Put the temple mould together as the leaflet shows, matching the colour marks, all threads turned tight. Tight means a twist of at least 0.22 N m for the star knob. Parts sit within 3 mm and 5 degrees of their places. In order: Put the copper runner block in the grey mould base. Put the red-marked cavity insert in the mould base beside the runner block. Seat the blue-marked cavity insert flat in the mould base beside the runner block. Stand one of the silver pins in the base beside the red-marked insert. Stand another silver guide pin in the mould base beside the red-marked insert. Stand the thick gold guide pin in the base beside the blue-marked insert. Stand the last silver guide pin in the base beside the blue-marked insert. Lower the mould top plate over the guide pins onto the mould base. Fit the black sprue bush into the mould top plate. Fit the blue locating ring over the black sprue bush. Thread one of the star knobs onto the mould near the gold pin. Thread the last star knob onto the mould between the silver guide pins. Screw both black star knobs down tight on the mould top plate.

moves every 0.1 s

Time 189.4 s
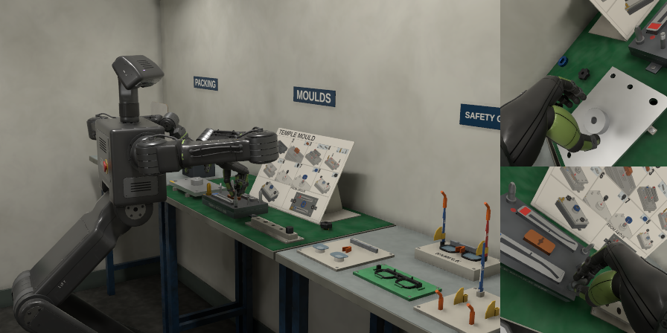C511 R484627758500600501585499553002t515536624i524553625m506554625r490542556l478542550e507574681 L444625848500600500403500475064t515492624i521414625m504413625r488413622l472411609e345584855

R502501499
R502502499
R501502499
R500502499t501511497r499501500
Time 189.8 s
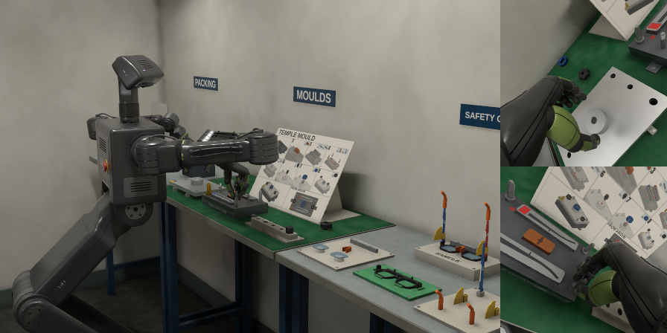C511 R485629758500600501585499553002t515536624i524553625m506554625r490542556l478542550e507574680 L444625848500600500403500475064t515492624i521414625m504413625r488413622l472411609e345584854

R500503499
R500504499
R499504499
R499504499
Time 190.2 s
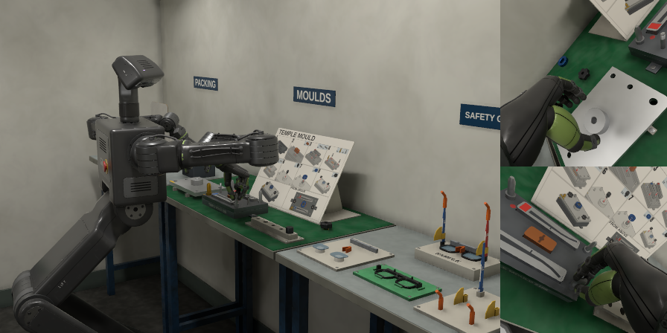C511 R485631758500600501585499553002t514536624i524553625m505554625r490543556l478542550e508576681 L444625848500600500403500475064t515492624i521414625m504413625r488413622l472411609e345584854

R500504499
Rt501509497i498495498m500496498
Rt501508497
Rt501509497
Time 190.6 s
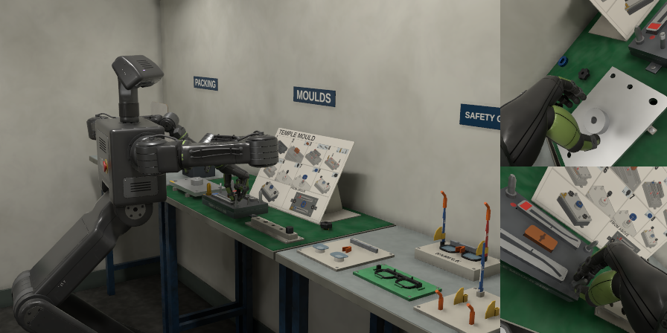C511 R485631758500600501585499553002t514536624i523553625m505554625r490543556l478542550e508576681 L444625848500600500403500475064t515492624i521414625m504413625r488413622l472411609e345584854

Rt501508497m501497498
Rt501506498i499497499m500498499
R500500499t500502500i500499500m500499500
Rt500499500i500501500m499501500
Rt500497500i500503500m500503500
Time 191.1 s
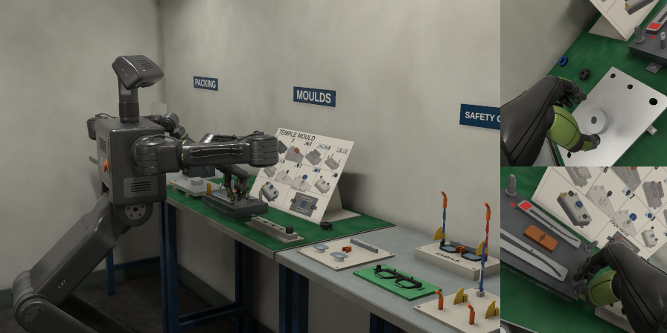C511 R485631758500600501585499553004t514534624i524553626m506554625r490543556l478542550e508576681 L444625848500600500403500475064t515492624i521414625m504413625r488413622l472411609e345584854

Rt500495500i500505500m500505500
Rt501489500i500516500m500514500r500498504l500498504
Rt501493500i500514499m500512500r500499503l500499503
Ri500509500m501507500r500498507l501498506
